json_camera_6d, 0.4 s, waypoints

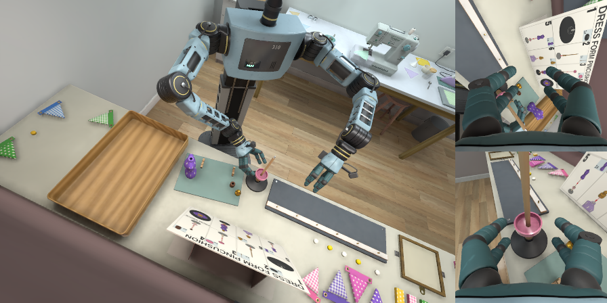R 132 72 950, 55 81 18, -67 57 -47, 73, tips 19 -45 131, 19 44 131, -19 44 131, -19 -44 131. L 316 121 762, -53 78 34, -42 11 -90, 44, tips 18 30 131, 19 -31 131, -19 -30 131, -19 30 131. Base. Camera 937, 16 -51 -85
{"right": {"position": [0.132, 0.072, 0.950], "rotation": [0.490, -0.138, -0.861, -0.674, 0.566, -0.475], "gripper": 0.073, "thumb": [0.019, -0.045, 0.131], "index": [0.019, 0.044, 0.131], "middle": [-0.019, 0.044, 0.131], "ring": [-0.019, -0.044, 0.131]}, "left": {"position": [0.316, 0.121, 0.762], "rotation": [0.740, 0.615, -0.272, -0.421, 0.108, -0.901], "gripper": 0.044, "thumb": [0.018, 0.030, 0.131], "index": [0.019, -0.031, 0.131], "middle": [-0.019, -0.030, 0.131], "ring": [-0.019, 0.030, 0.131]}, "base": [0.000, 0.000, 0.000]}

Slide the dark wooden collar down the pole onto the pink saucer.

{"right": {"position": [0.036, 0.127, 0.933], "rotation": [0.460, -0.052, -0.887, -0.775, 0.465, -0.429], "gripper": 0.073, "thumb": [0.019, -0.045, 0.131], "index": [0.019, 0.045, 0.131], "middle": [-0.019, 0.044, 0.131], "ring": [-0.019, -0.044, 0.131]}, "left": {"position": [0.316, 0.121, 0.762], "rotation": [0.740, 0.615, -0.272, -0.421, 0.108, -0.901], "gripper": 0.045, "thumb": [0.018, 0.030, 0.131], "index": [0.019, -0.031, 0.131], "middle": [-0.019, -0.030, 0.131], "ring": [-0.019, 0.031, 0.131]}, "base": [0.000, 0.000, 0.000]}
